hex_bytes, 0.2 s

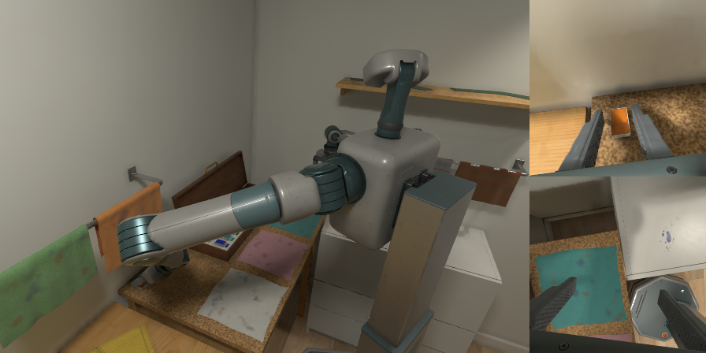R 336 695 1353, 0 100 0, 75 0 -66, 128. L -431 871 855, -66 70 27, 38 0 93, 44. Base. Camera 910, 2 44 90, 100 -4 0

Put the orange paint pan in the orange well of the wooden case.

8008008008008008000007C0804847800800800A75800800800
